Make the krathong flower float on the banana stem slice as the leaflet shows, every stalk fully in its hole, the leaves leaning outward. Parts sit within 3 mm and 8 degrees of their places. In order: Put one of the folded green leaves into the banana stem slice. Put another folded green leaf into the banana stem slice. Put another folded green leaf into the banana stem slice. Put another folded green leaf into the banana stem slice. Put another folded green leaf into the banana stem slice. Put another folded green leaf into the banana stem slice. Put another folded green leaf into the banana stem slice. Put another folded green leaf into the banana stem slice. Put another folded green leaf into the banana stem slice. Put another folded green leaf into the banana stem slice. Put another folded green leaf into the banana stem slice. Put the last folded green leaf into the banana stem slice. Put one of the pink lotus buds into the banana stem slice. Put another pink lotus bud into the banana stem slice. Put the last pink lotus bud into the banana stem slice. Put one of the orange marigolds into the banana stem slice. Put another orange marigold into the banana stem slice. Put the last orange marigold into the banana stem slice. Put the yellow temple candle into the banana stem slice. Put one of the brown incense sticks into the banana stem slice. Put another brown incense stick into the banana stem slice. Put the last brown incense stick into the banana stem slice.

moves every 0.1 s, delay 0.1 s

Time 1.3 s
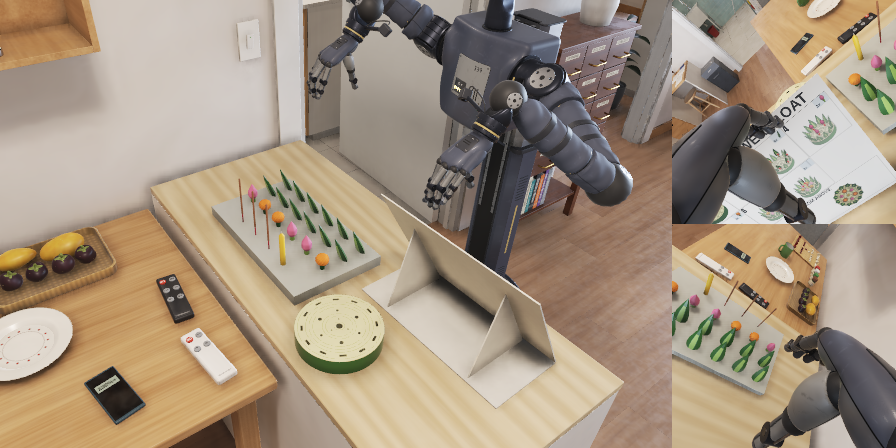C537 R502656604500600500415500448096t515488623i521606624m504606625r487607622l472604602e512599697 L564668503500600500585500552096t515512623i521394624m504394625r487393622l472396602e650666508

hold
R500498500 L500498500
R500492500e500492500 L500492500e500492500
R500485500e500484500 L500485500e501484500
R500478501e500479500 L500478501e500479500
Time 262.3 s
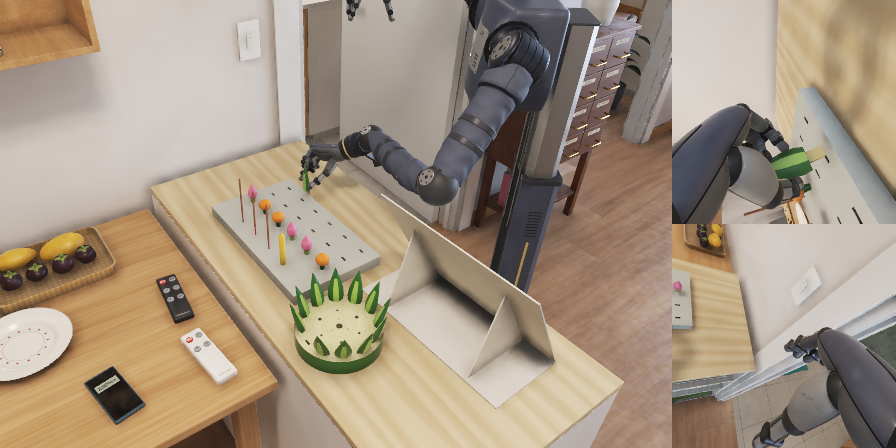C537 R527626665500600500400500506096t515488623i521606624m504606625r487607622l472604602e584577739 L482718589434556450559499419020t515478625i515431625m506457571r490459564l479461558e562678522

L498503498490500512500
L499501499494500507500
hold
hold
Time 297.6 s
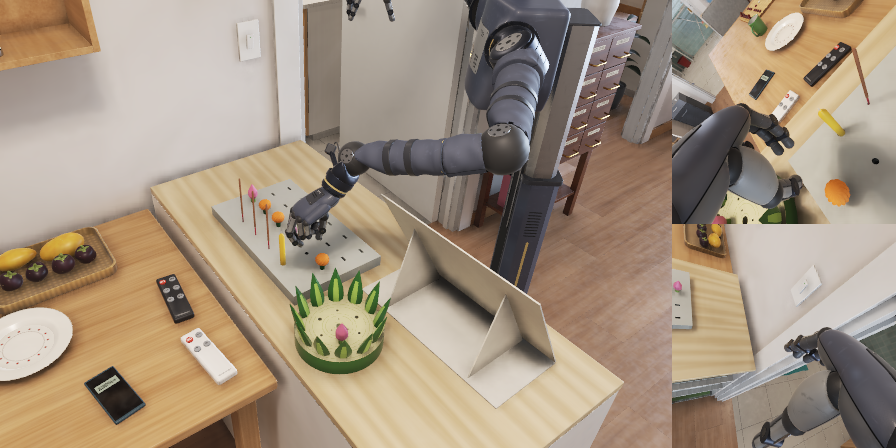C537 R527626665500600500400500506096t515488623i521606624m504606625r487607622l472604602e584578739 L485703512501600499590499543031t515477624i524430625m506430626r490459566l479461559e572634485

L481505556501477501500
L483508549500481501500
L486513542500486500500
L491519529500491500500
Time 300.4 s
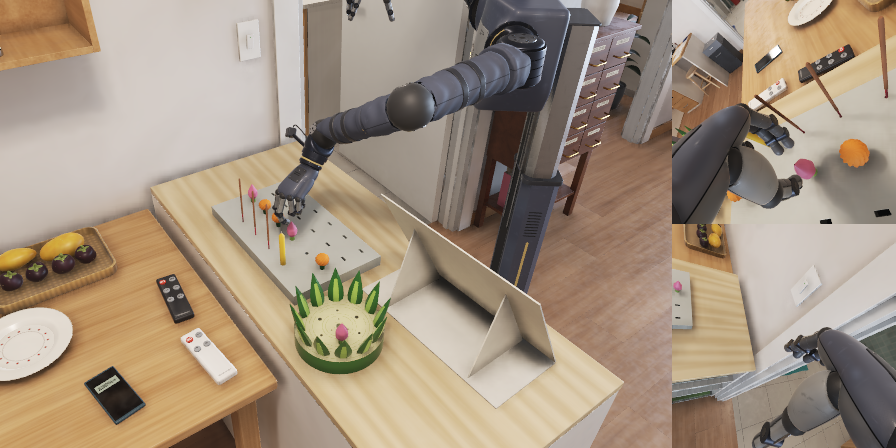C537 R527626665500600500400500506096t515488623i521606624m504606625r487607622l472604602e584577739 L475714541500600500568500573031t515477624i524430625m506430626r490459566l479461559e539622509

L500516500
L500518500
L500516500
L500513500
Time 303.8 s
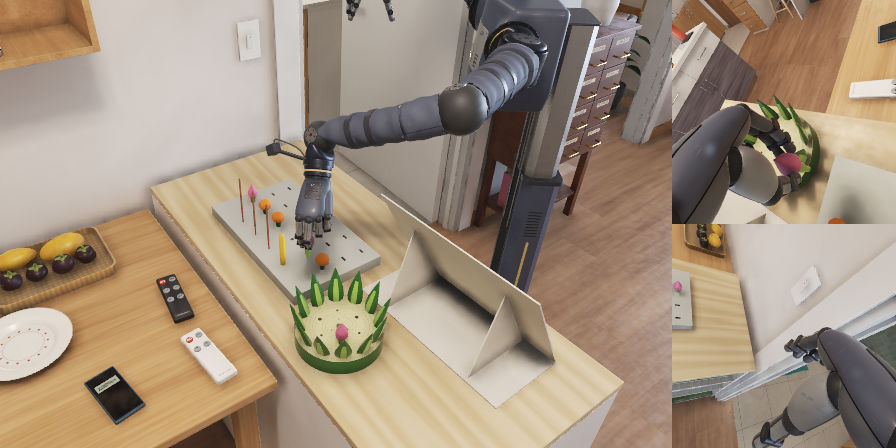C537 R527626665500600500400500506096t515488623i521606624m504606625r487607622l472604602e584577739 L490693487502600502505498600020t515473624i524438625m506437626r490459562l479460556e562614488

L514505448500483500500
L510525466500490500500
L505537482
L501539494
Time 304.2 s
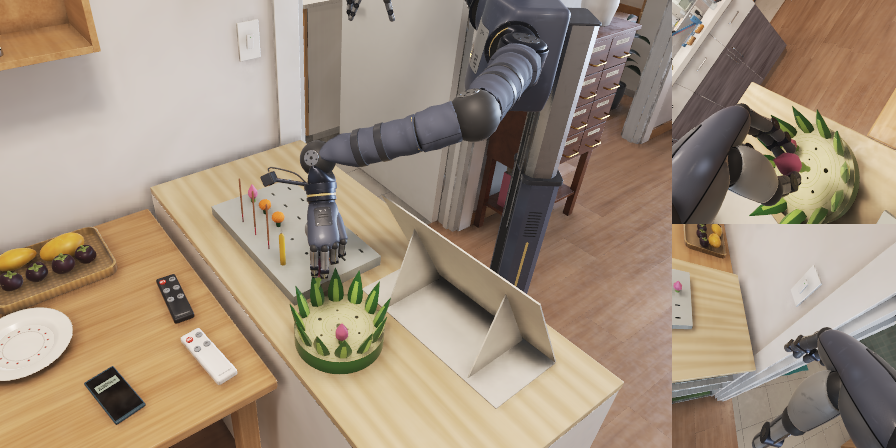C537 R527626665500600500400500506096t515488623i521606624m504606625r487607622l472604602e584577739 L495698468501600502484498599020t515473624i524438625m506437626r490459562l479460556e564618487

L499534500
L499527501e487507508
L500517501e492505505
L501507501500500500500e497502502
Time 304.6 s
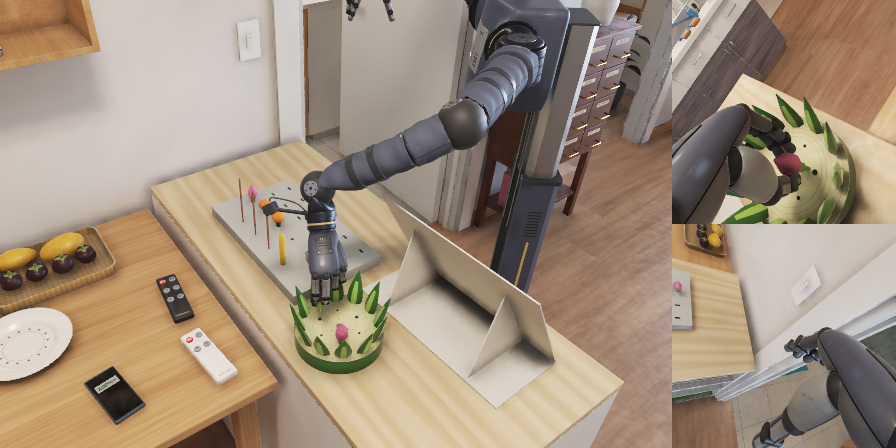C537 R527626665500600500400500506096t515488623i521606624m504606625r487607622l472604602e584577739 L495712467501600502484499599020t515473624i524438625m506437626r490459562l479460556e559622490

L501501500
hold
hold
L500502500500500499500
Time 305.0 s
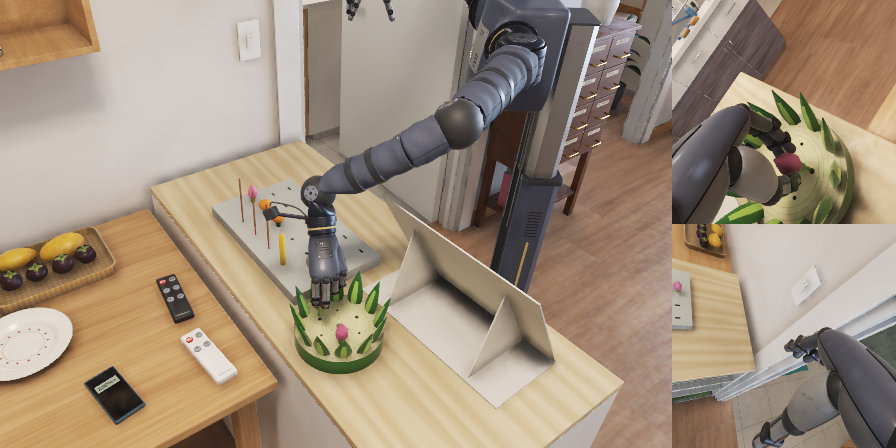C537 R527626665500600500400500506096t515488623i521606624m504606625r487607622l472604602e584577739 L495713467502600502484499599020t515473624i524438625m506437626r490459562l479460556e559622490

L499503500500500498500
L499503501500500498500
L499503501500500498500
L500504500
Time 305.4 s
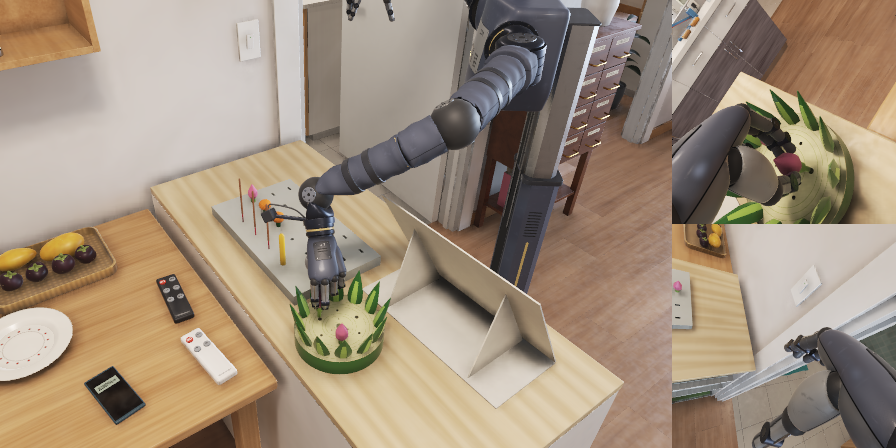C537 R527626665500600500400500506096t515488623i521606624m504606625r487607622l472604602e584577739 L495714467504600502484499599020t515473624i524438625m506437626r490459562l479460556e557623491

L500504500
L501503499
L501503499
L501504499
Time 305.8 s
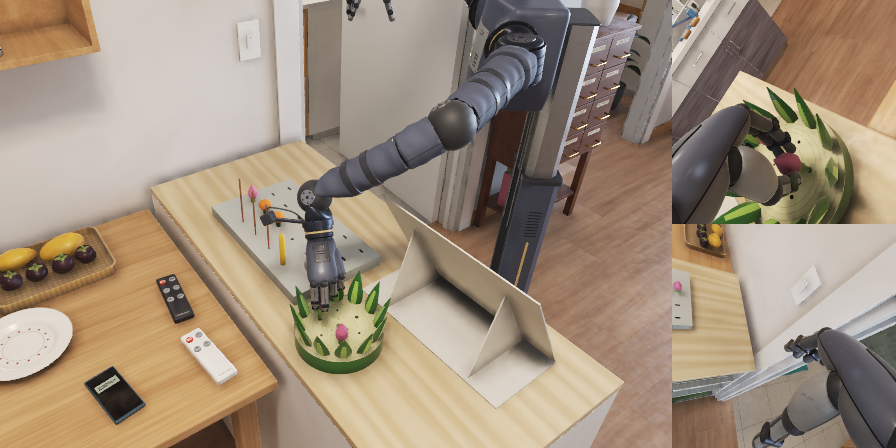C537 R527626665500600500400500506096t515488623i521606624m504606625r487607622l472604602e584577739 L495716467505600502484499599020t515473624i524438625m506437626r490459562l479460556e557624492

L500504500
hold
L500501501
hold
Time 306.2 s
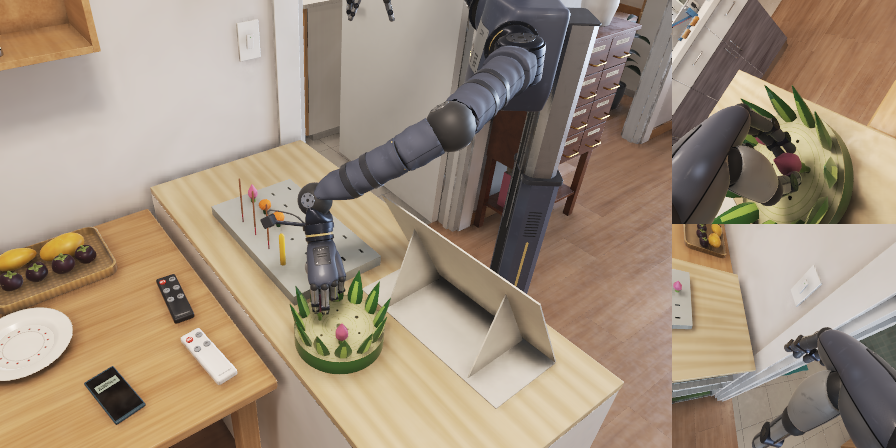C537 R527626665500600500400500506096t515488623i521606624m504606625r487607622l472604602e584577739 L495717467505600502484499599020t515473624i524438625m506437626r490459562l479460556e556624492

L500500500
hold
L500504500
L500509500
L500511500
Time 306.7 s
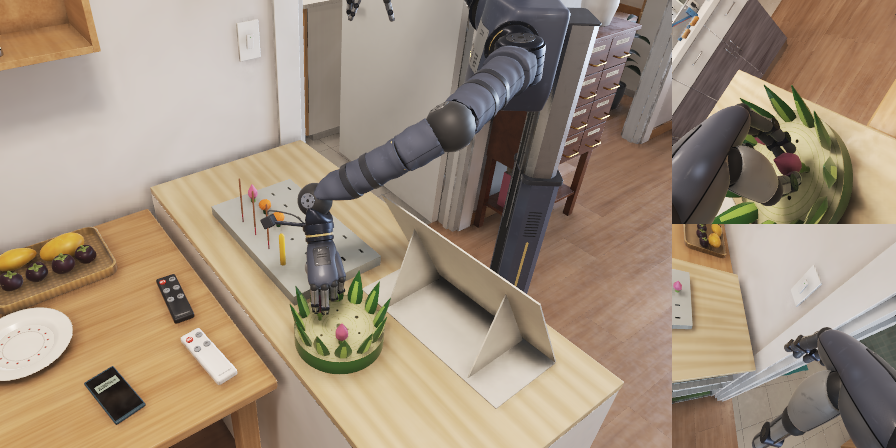C537 R527626665500600500400500506096t515488623i521606624m504606625r487607622l472604602e584577739 L495718467505600502484499599020t515473624i524438625m506437626r490459562l479460556e556625493

L500509500
L500505500
hold
hold
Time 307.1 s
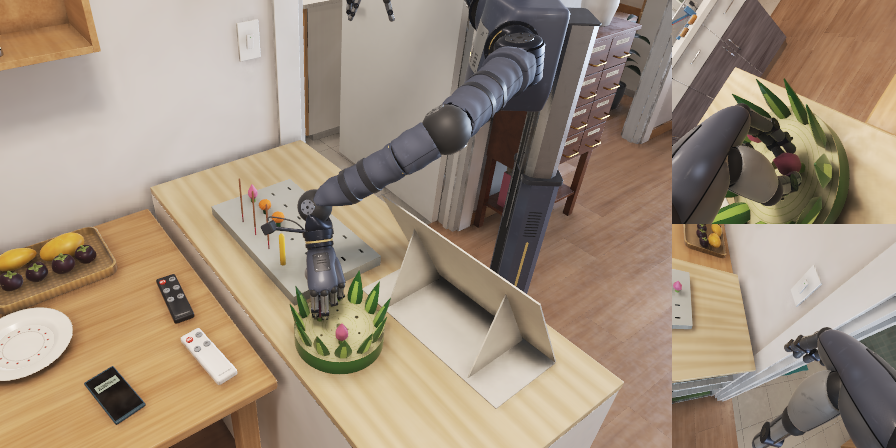C537 R527626665500600500400500506096t515488623i521606624m504606625r487607622l472604602e584577739 L495721467505600502484499599020t515473624i524438625m506437626r490459562l479460556e555627493

hold
L500500500t500496500i500501500m500503499l500500499
Lt500499500m500501500l500500499
L500499500t500501500i500499500m500499500l500500501
L500497500t500502500i500498500m500498500l500500501
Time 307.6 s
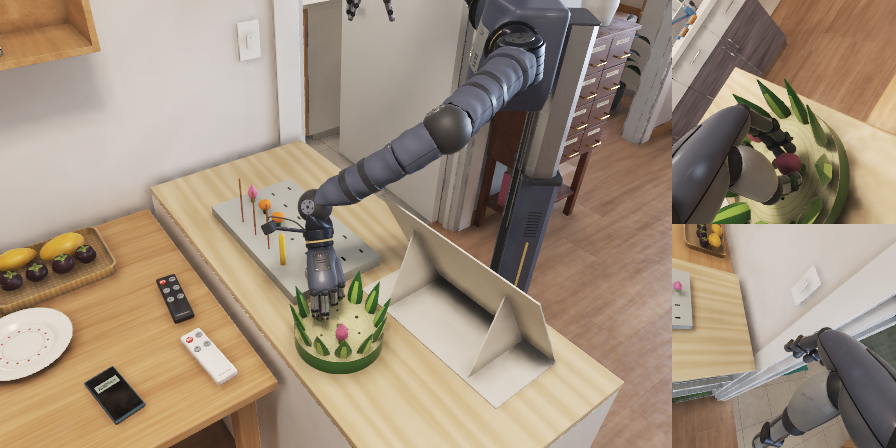C537 R527626665500600500400500506096t515488623i521606624m504606625r487607622l472604602e584577739 L495721467505600502484499599021t515474625i524438625m506437626r490459562l479460556e555627493

L500491500t500503500i500496500m500496500
L500485500t500504500i500495500m500495500
L500479500t500502500i500495500m500494500r500500502l500500501
L500475503i500496500
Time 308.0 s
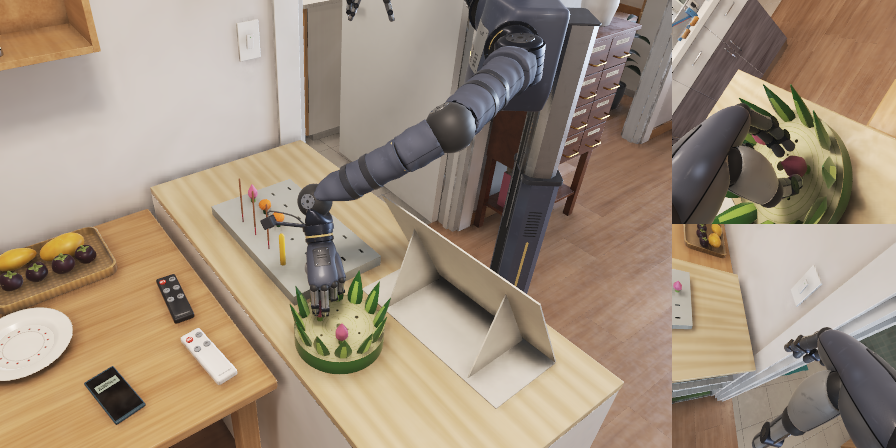C537 R527626665500600500400500506096t515488623i521606624m504606625r487607622l472604602e584577739 L495715467505600502484499599030t515477625i524433625m506431626r490459562l478460557e557624491

L500472513501501500500t500499500m500498499r500500502l500500502
L499472527500504500500m500500499r500500502e506483495
L497478544500511500500r500500502
L496487557500517500500l501501501
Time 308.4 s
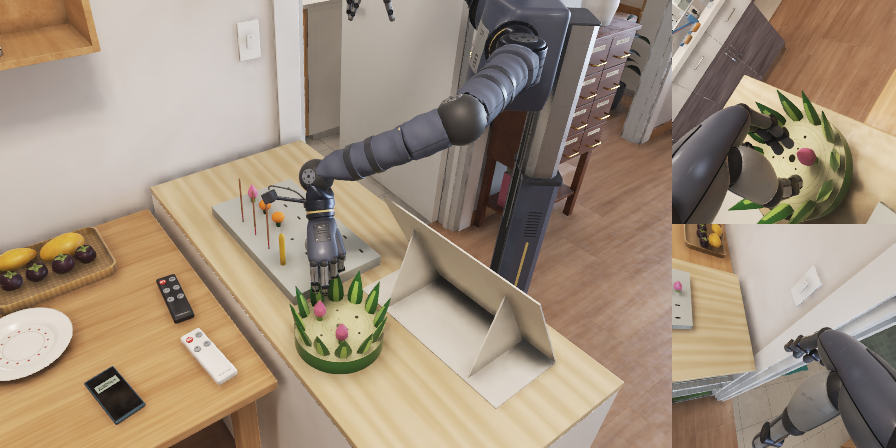C537 R527626665500600500400500506096t515488623i521606624m504606625r487607622l472604602e584577739 L494704478504600502492499600031t515476625i524431625m506430625r490459565l478460559e560618489

L495495564500521500500
Re501500500 L494498566500524501500e489496507
L492500567500525501500e484497511
L490500567501526500500e480497515
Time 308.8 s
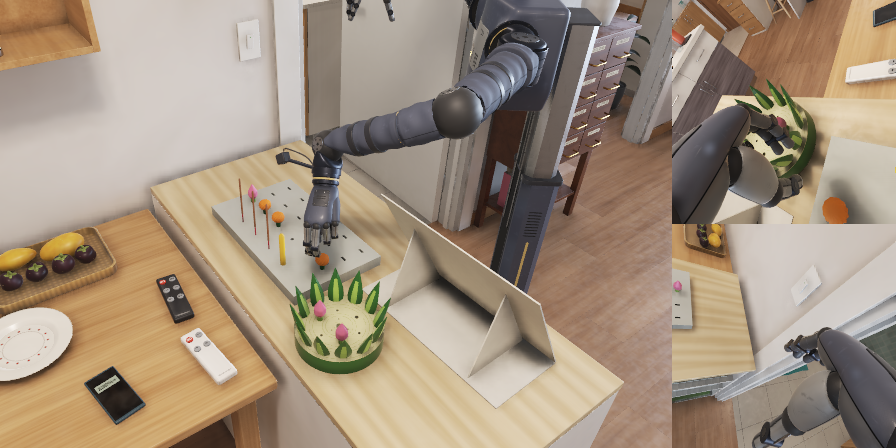C537 R527627665500600500400500506096t515488623i521606624m504606625r487607622l472604602e584577739 L491703506503600499526500597031t515476625i524431625m506430625r490460566l479461559e556616492

L486501566501526500500e476499519
L482500565501525501500e475500521
L479500563501525501500e473501526
L475501562501526501500e474499527
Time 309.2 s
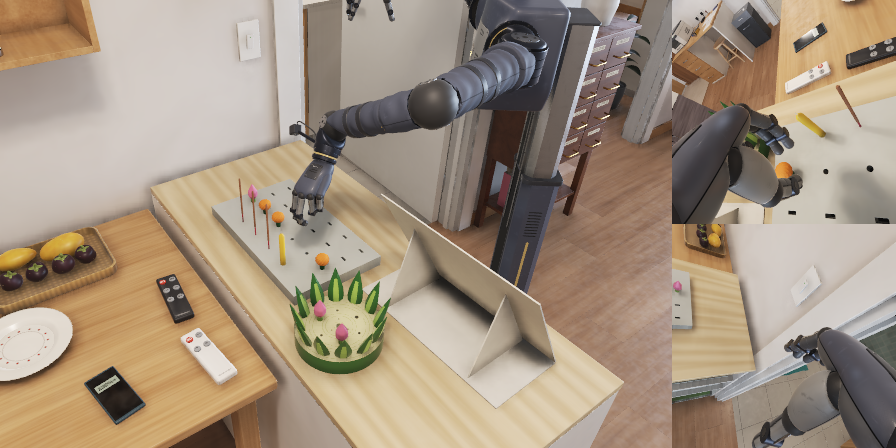C537 R527626665500600500400500506096t515488623i521606624m504606625r487607622l472604602e584577739 L484703534503600499560499580031t515476625i524431625m506430625r490460566l479461559e545616501

L470500559501526501500e474501530
L466499557501525501500e475502532
L462500554501525501500e477502533
L458500551501525501500e478504534
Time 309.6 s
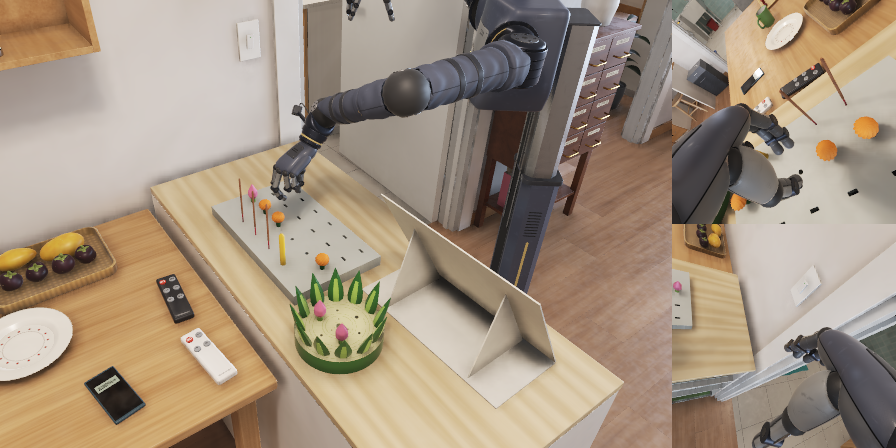C537 R527626665500600500400500506096t515488623i521606624m504606625r487607622l472604602e584577739 L470703558501600499585499552031t515476625i524431625m506430625r490460566l479461559e534617515

L456501547501525501500e481506536
L456504544501523501500
L460508538501517501500
L466513531501511501500
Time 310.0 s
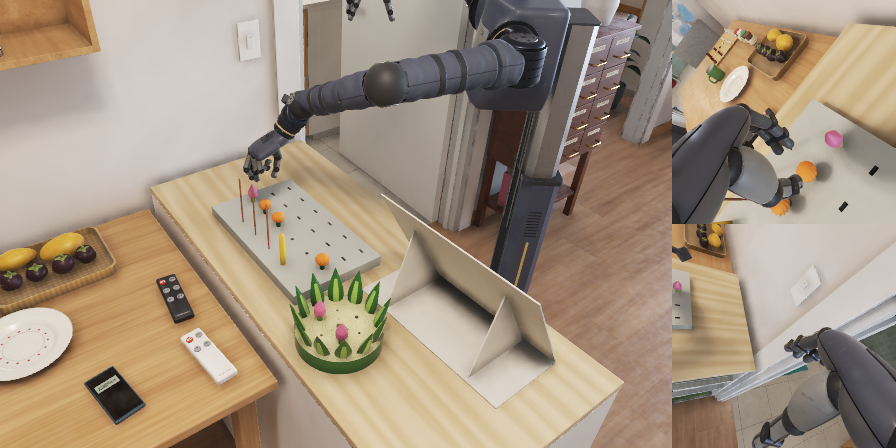C537 R527626665500600500400500506096t515488623i521606624m504606625r487607622l472604602e584577739 L451705577501600499598499522031t515476625i524431625m506430625r490460566l479461559e526621531

L476519520501506501500
L486523511
L494516503500500501500
hold
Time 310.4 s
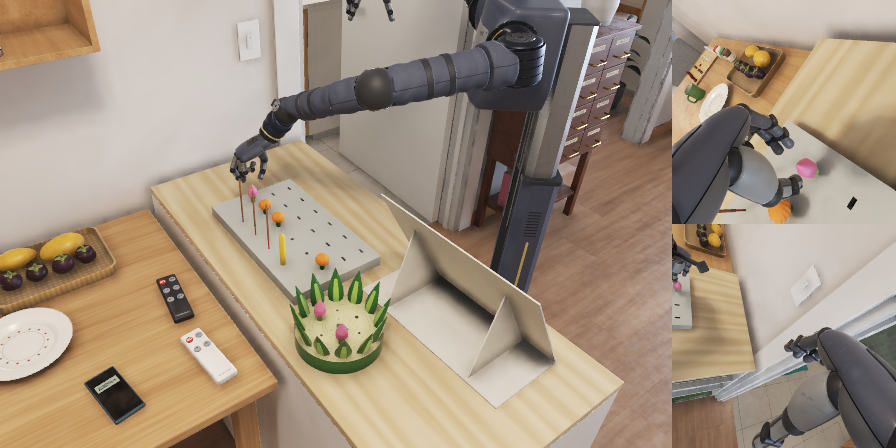C537 R527627665500600500400500506096t515488623i521606624m504606625r487607622l472604602e584577739 L444713584501600500599499516031t515476625i524431625m506430625r490460566l479461559e524629541

L500500498
hold
hold
hold
L501506500
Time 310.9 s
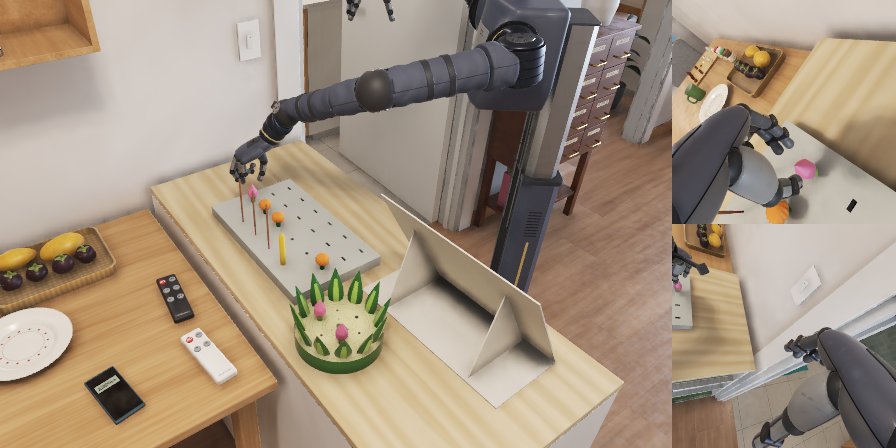C537 R527626665500600500400500506096t515488623i521606624m504606625r487607622l472604602e584577739 L444713584500600500599500516031t515476625i524431625m506430625r490460566l479461559e524629541

L501512500e500506504
L501516500e500507506
L500517500e501509506
L500516500e501510506
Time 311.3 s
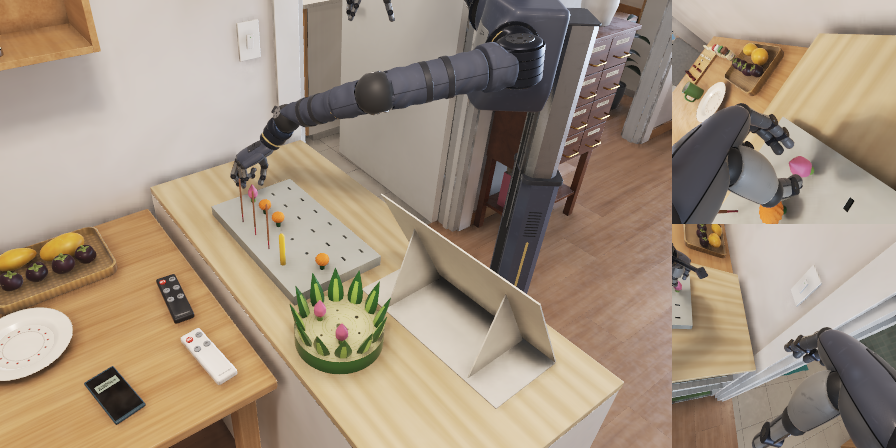C537 R527626665500600500400500506096t515488623i521606624m504606625r487607622l472604602e584577739 L445718584500600500599500516031t515476625i524431625m506430625r490460566l479461559e524632543

L500514500
L500509500
L500506500
L500503500
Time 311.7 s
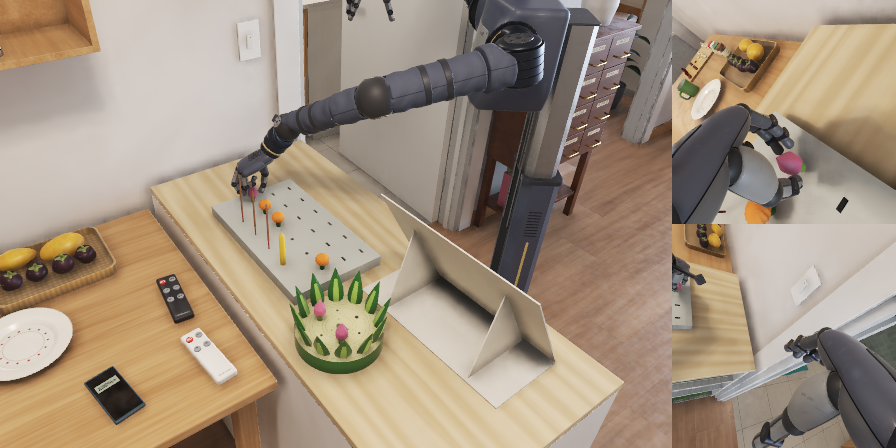C537 R527626665500600500400500506096t515488623i521606624m504606625r487607622l472604602e584577739 L445723584500600500599500517031t515476625i524431625m506430625r490460566l479461559e525635545

hold
hold
Lt500495500i500504500m500504500
Lt500494500i500505500
Lt500494500i500505500m500504500
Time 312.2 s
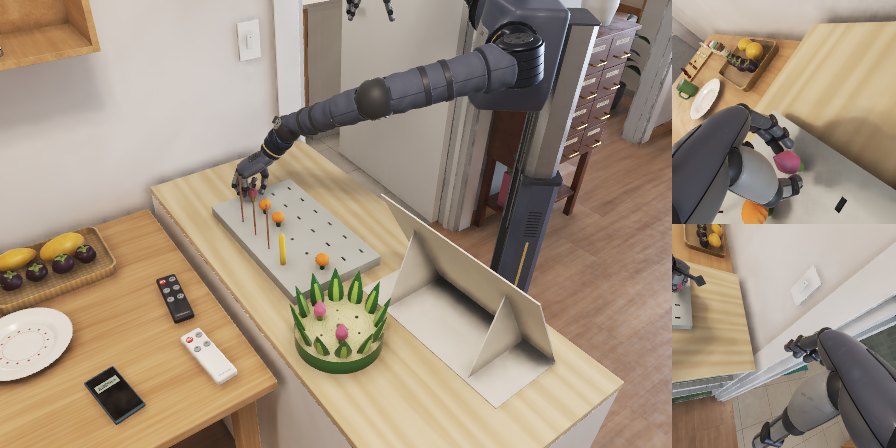C537 R527626665500600500400500506096t515488623i521606624m504606625r487607622l472604602e584577739 L445724584500600500599500517027t515474625i524432625m506432625r490460566l479461559e525635545

Lt500495500i500505500m500504500
Lt500500499i500505500m500505500
Lt500497499i500501500m500501500
Lt500494498r500500499l500500499
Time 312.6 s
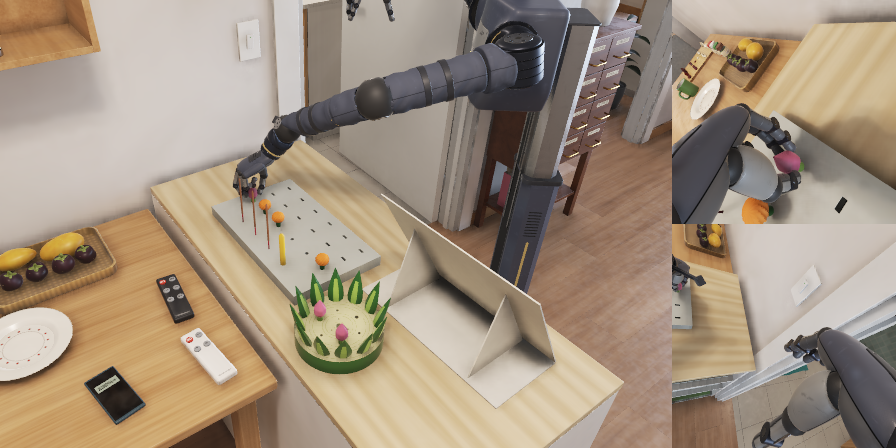C537 R527626665500600500400500506096t515488623i521606624m504606625r487607622l472604602e584577739 L445724584500600500599500517021t515472625i524437626m506436626r490460566l479461559e525635545

L500497500r500500497l500500498
L500494500i499502499m500501499l500500497
L500491500m500503499r500500497
L501489500
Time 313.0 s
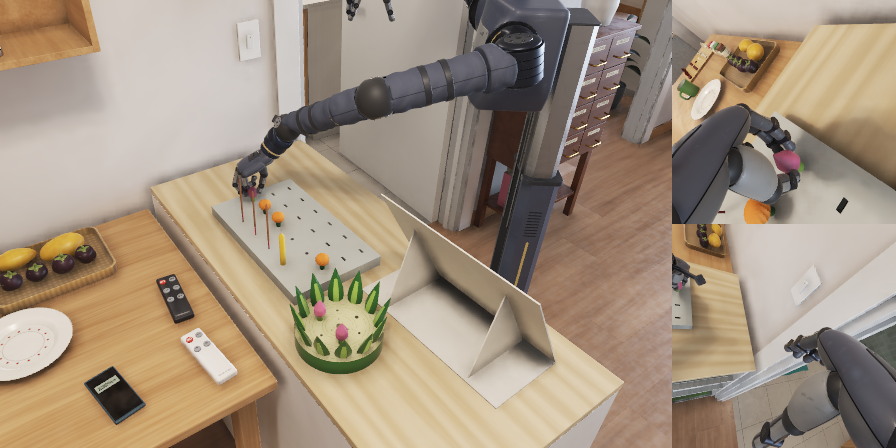C537 R527626665500600500400500506096t515488623i521606624m504606625r487607622l472604602e584577739 L444722584500600500599500517020t515470624i524436626m507434625r490460563l479461557e525634544

L501484500
L500477500
L500467499e499476490
L503460496
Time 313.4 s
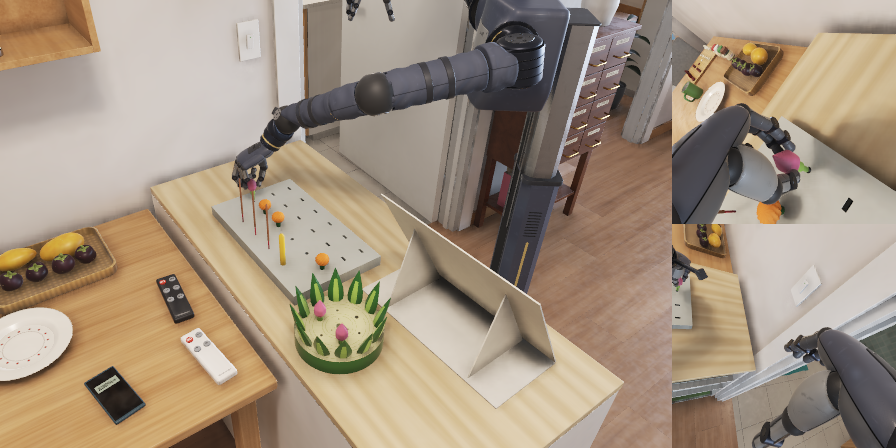C537 R527626665500600500400500506096t515488623i521606624m504606625r487607622l472604602e584577739 L445714584500600500599500517020t515470624i524436625m507434625r490460562l479461556e524627541

L511461481500496500500
L521468465500491499500
L529479451500483499500e516479458
L534489444500476499500e518484460
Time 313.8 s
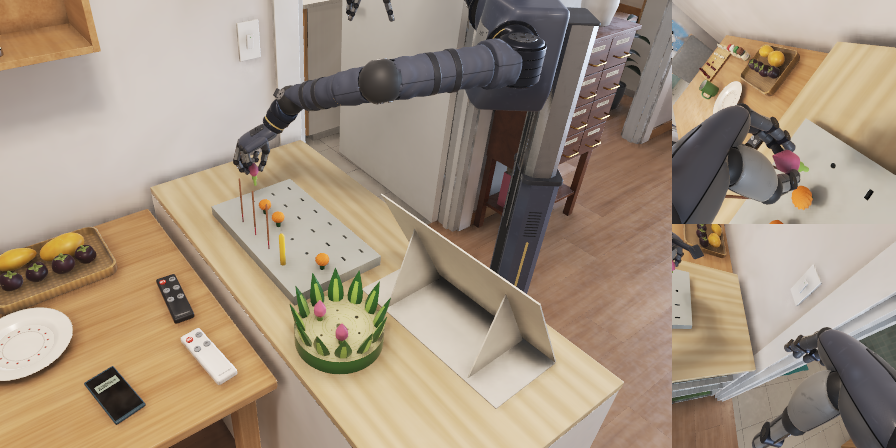C537 R527627665500600500400500506096t515488623i521606624m504606625r487607622l472604602e584577739 L451699574500600500597500526020t515470624i524436625m507434625r490460562l479461556e529616526

L535495442500472499500e520490462
L535497443500471499500e520495466
L535498443499470499500e520496470
L535499442499470499500e522498470
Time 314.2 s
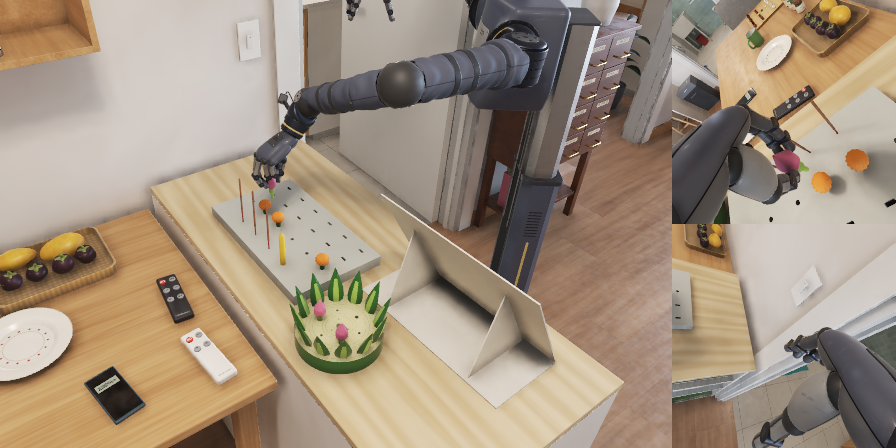C537 R527627665500600500400500506096t515488623i521606624m504606625r487607622l472604602e584578739 L466696550500600500579500562020t515470624i524436625m507434625r490460562l479461556e537613511

L535498441500470498500e524497471
L536498441500470498500e525499472
L536499441499470498500e527501473
L535498442499470499500e528499475
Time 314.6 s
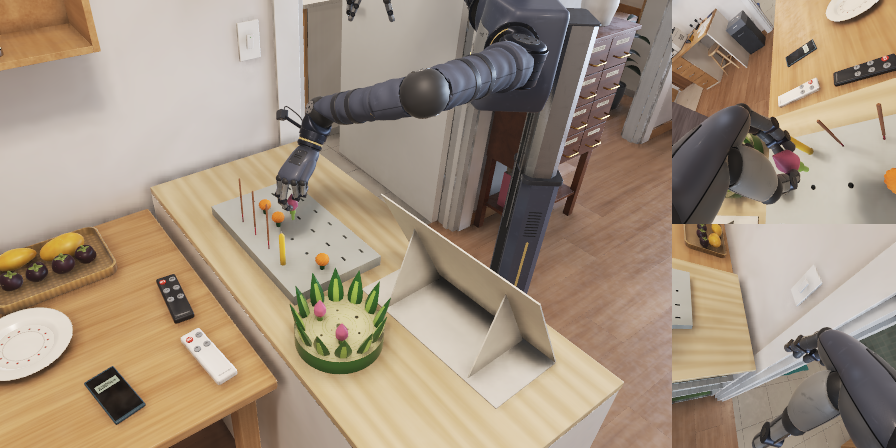C537 R527626665500600500400500506096t515488623i521606624m504606625r487607622l472604602e584577739 L481695525501600501545499589020t515470624i524436625m507434625r490460562l479461556e548612498

L536499442500470499500e529503476
L535497442500470499500e531501477
L535498441499470498500
L535498442499471498500
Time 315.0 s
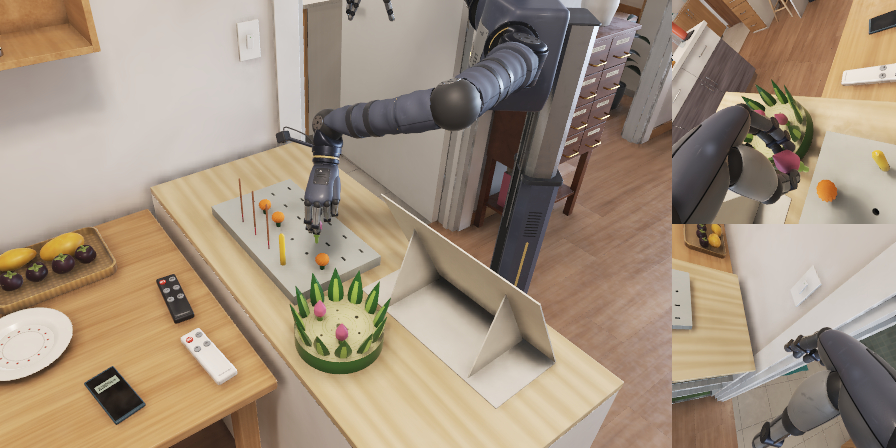C537 R527626665500600500400500506096t515488623i521606624m504606625r487607622l472604602e584578739 L496694500502600501503499600020t515470624i524436625m507434625r490460562l479461556e561613488

L535499443500472499500
L534504445500475499500
L530514452500482500500
L523524462500490500500
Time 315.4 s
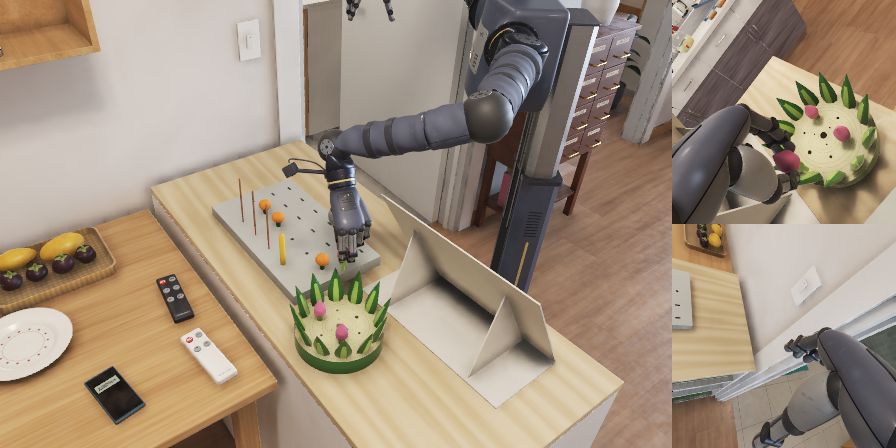C537 R527626665500600500400500506096t515488623i521606624m504606625r487607622l472604602e584577739 L510695477502600503465499594020t515470624i524436625m507434625r490460562l479461556e574616482

L513532479
L504535493499499499500
L499531500
L499523501
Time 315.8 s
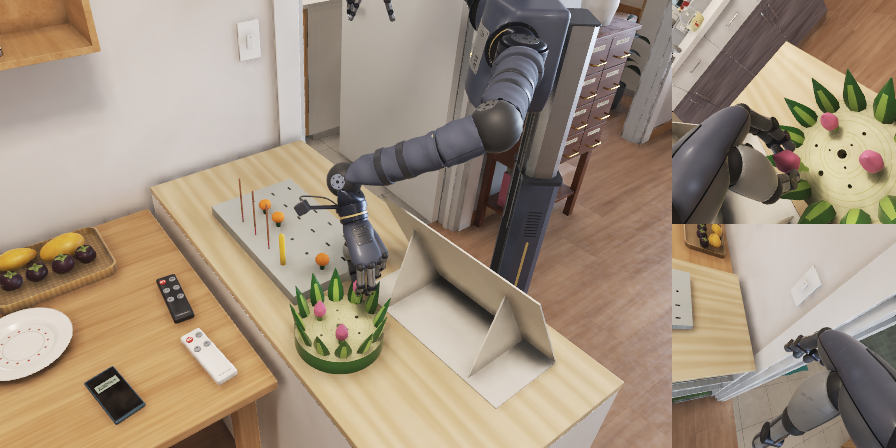C537 R527626665500600500400500506096t515488623i521606624m504606625r487607622l472604602e584577739 L515709469503600502459499591020t515470624i524436625m507434625r490460562l479461556e572620483

L500512501500500501500
L501504501
hold
hold
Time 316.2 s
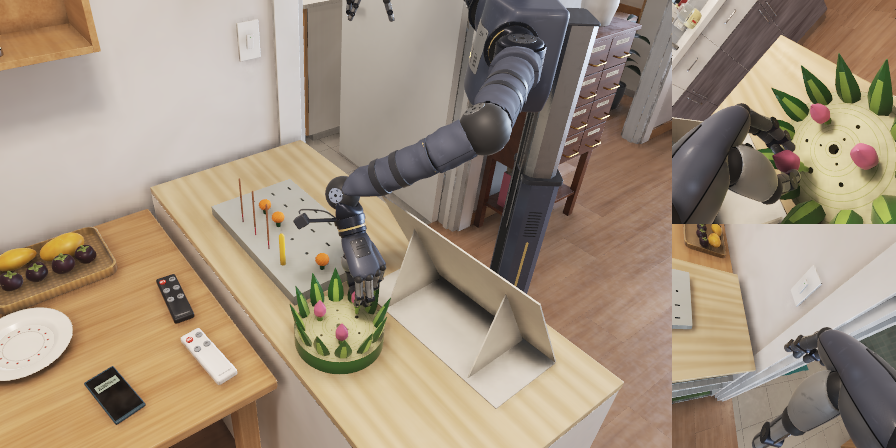C537 R527626665500600500400500506096t515488623i521606624m504606625r487607622l472604602e584577739 L515713469502600502459499591020t515470624i524436625m507434625r490460562l479461556e570621484

L499501501499500500500
L499503501498500500500
L499504502497500500500
L499503502497500500500
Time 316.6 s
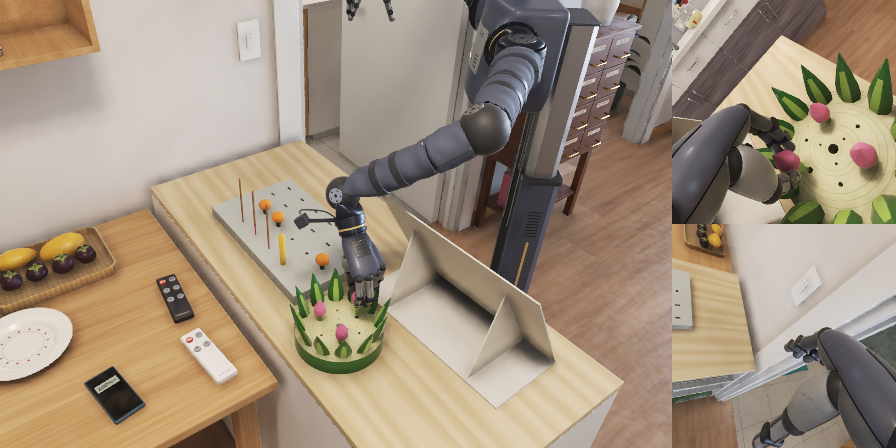C537 R527626665500600500400500506096t515488623i521606624m504606625r487607622l472604602e584577739 L515714469502600500459501591020t515470624i524436625m507434625r490460562l479461556e569622484

L500503501
L501502500
L501502500
L501502500
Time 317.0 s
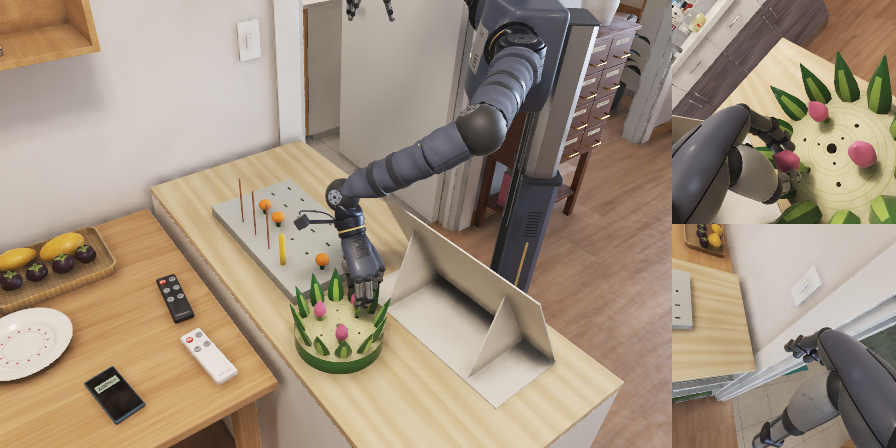C537 R527626665500600500400500506096t515488623i521606624m504606625r487607622l472604602e584577739 L515715470502600498459503591020t515470624i524436625m507434625r490460562l479461556e569622485

L501503500
L501503500
L500503500
L500503500
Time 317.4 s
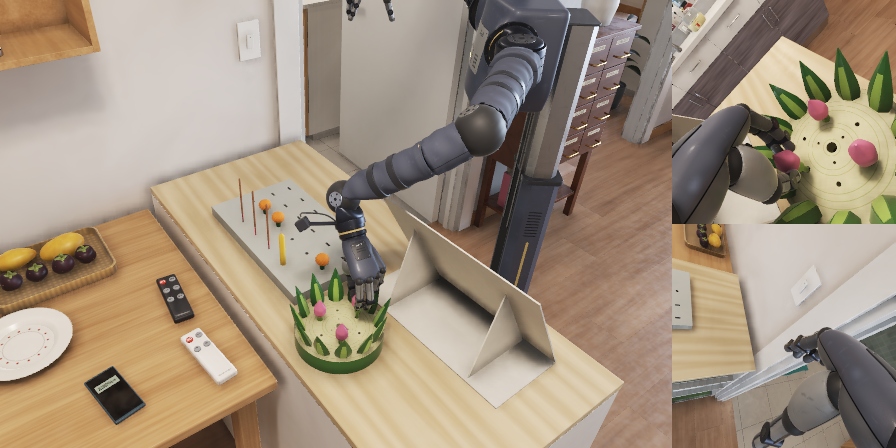C537 R527626665500600500400500506096t515488623i521606624m504606625r487607622l472604602e584577739 L515717469502600498459503591020t515470624i524436625m507434625r490460562l479461556e568623485

L500502500
L500501500
hold
hold
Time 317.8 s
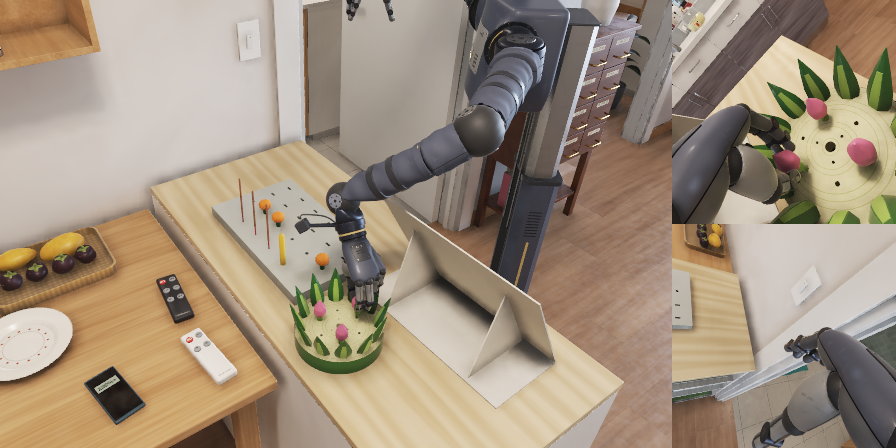C537 R527626665500600500400500506096t515488623i521606624m504606625r487607622l472604602e584577739 L515718469502600498459502591020t515470624i524436625m507434625r490460562l479461556e568623485

L500504500
L500509500
L500511500
L500509500
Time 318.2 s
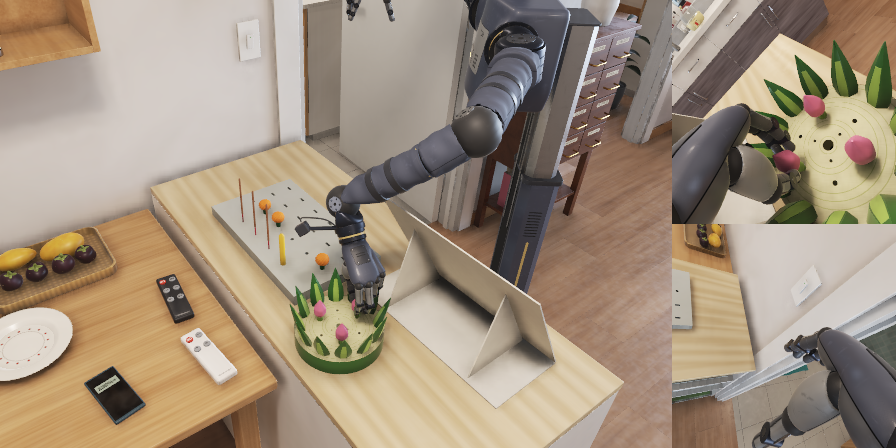C537 R527626665500600500400500506096t515488623i521606624m504606625r487607622l472604602e584577739 L515721469502600498459502591020t515470624i524436625m507434625r490460562l479461556e567624486

L500505500
hold
hold
hold
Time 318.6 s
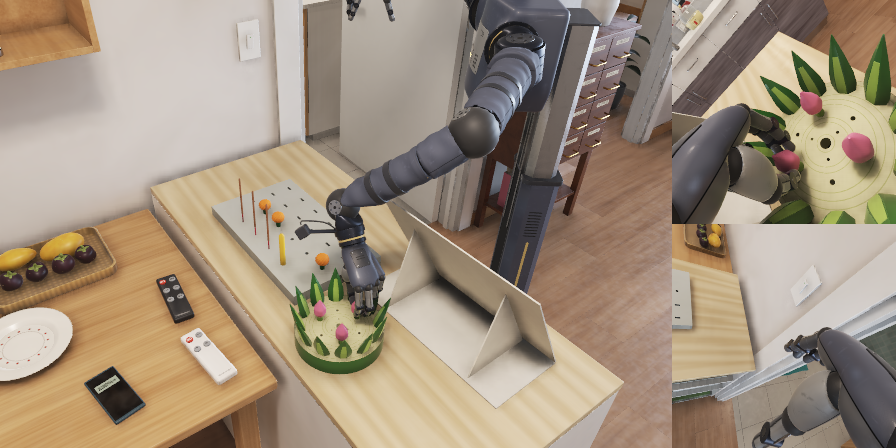C537 R527626665500600500400500506096t515488623i521606624m504606625r487607622l472604602e584577739 L515722469502600498459502591020t515470624i524436625m507434625r490460562l479461556e566625486

L500501500t500497500
L500500500t500499500i500501500m500501500
L501499500t500501500i500499500m500499500
L500497500t500502500i500498500m500498500
L500493500t500503500i500496500m500496500
L500488500t500503500i500496500m500496500
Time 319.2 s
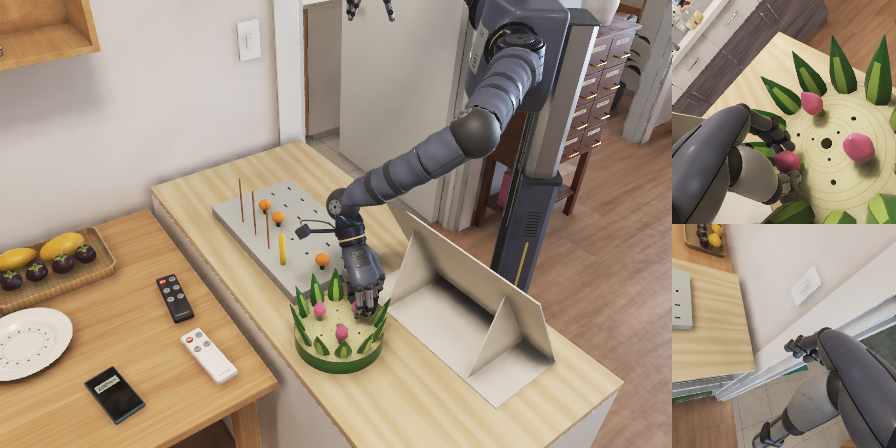C537 R527626665500600500400500506096t515488623i521606624m504606625r487607622l472604602e584577739 L515721469502600498459502591023t515472624i524435625m507433625r490460562l479461556e567624486

L501483500t500503500m500498500r500500501l500500501
L500478501i500498500r500500502l500500502
L497473506
L494471513r500500502l500500502e503489498
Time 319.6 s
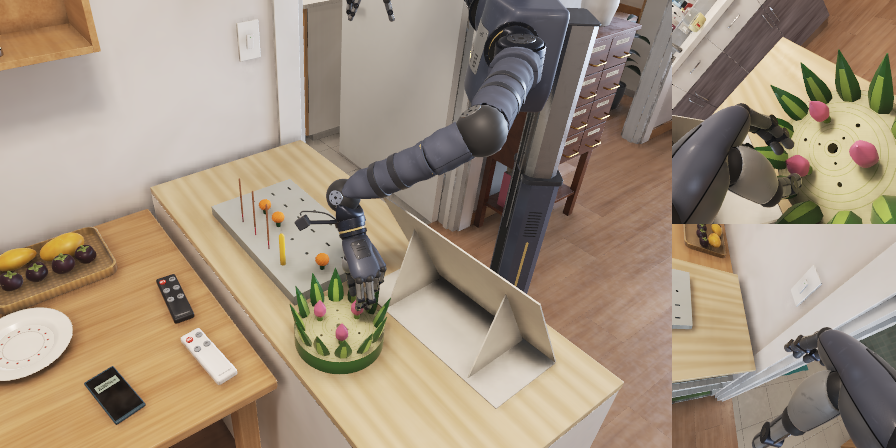C537 R527626665500600500400500506096t515488623i521606624m504606625r487607622l472604602e584577739 L515713470502600498459502591030t515475624i524431625m507430625r490460563l478461558e570621484

L488476526r500500502
L482484540500500500500
L478493550
L476498553501500501500r500500501
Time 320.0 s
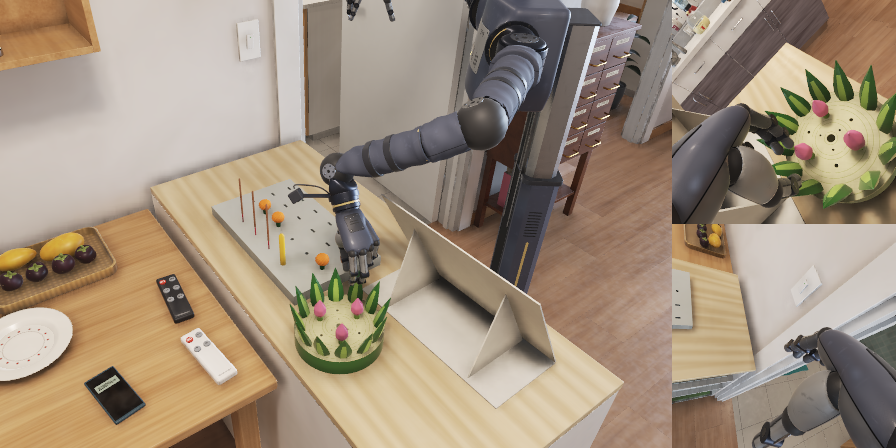C537 R527626665500600500400500506096t515488623i521606624m504606625r487607622l472604602e584577739 L509704483502600498459502591030t515475624i524430625m507430625r490460565l478461559e564619487

L477502552e466501522
L479504548e467501524
L482509541501500501500e470506524
L485515534e477509521
